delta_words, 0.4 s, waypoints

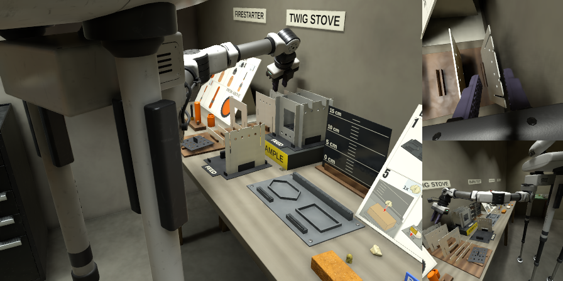R 248 334 1285, 3 81 59, 88 -30 37, 32. Base. Camera 520, -2 39 92, 100 4 0

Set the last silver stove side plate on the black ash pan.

R right 2 down 43 away 32 ccw 1
